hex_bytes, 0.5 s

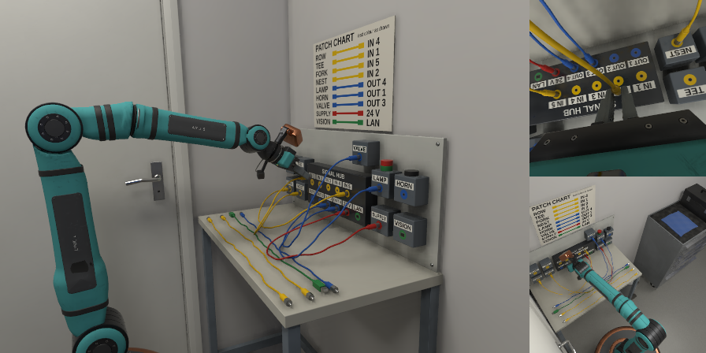R 129 222 1234, 74 60 30, -37 0 93, 13. Camera 406, -1 18 98, 100 3 0

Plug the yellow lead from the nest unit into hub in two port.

88080D95E7D581D7EBFEE
